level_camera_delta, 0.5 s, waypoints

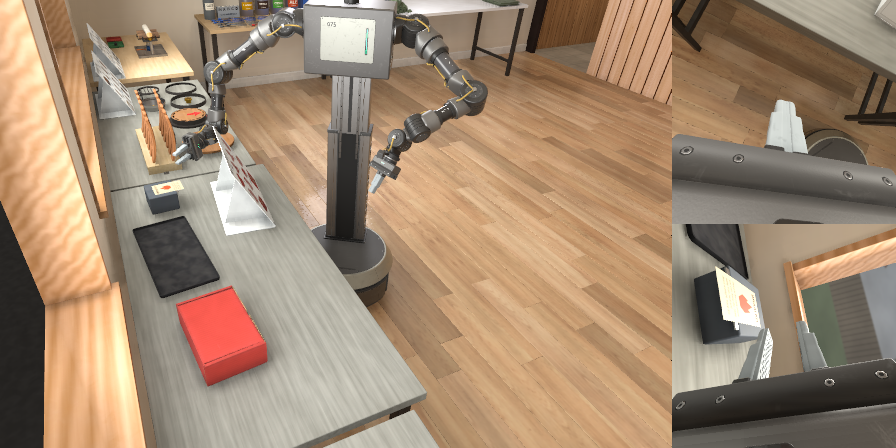R -630 969 1844, -45 11 -88, -12 -99 -6, 30. L 163 963 1613, -45 82 -35, -61 0 79, 0. Base. Camera 1125, 1 57 82, 100 -3 0

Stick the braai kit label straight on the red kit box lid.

R517558470500500500500 L500500500500500500501
